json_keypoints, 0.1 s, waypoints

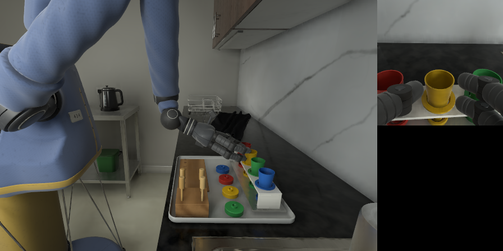R 766 -233 967, 90 -20 -38, -22 -98 0, 40, tips 0 -32 177, 15 31 178, -15 30 178. Base. Camera 525 -839 1219, 9 96 -26, 100 -9 1
{"arm": {"points": [657.7, -209.3, 1012.9, 772.5, -204.0, 967.2, 759.6, -262.4, 967.1], "thumb": [0.0, -31.7, 176.9], "index": [15.2, 30.7, 178.3], "middle": [-15.2, 30.4, 178.1]}, "base": [0.0, 0.0, 0.000]}

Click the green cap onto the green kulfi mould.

{"arm": {"points": [653.8, -204.6, 1021.9, 770.0, -197.4, 974.6, 748.9, -269.2, 971.1], "thumb": [0.0, -39.7, 176.9], "index": [15.2, 38.7, 178.3], "middle": [-15.2, 38.4, 178.1]}, "base": [-0.7, -0.2, 0.000]}
